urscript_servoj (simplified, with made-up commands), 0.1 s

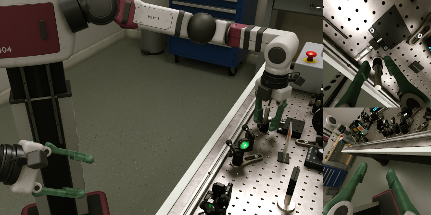R joints 58 0 42 -114 87 160, 527 98 116, -11 85 -51, 56 -37 -74, 50. L joints 20 75 41 -114 92 -110, 354 615 35, 0 0 -100, 93 36 0, 36. Torso joints 767. Camera 1044 104 582, -81 24 -53, 28 96 1
right: servoj([1.0180, 0.0084, 0.7377, -1.9834, 1.5233, 2.7968])
right: rq_move(127)
left: servoj([0.3509, 1.3014, 0.7080, -1.9864, 1.6064, -1.9267])
left: rq_move(162)
set_torso([0.767])

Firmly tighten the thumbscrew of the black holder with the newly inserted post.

right: servoj([1.0167, 0.0089, 0.7404, -1.9831, 1.5242, 2.7977])
left: servoj([0.3571, 1.3261, 0.7248, -1.9737, 1.6345, -1.9171])
left: rq_move(147)
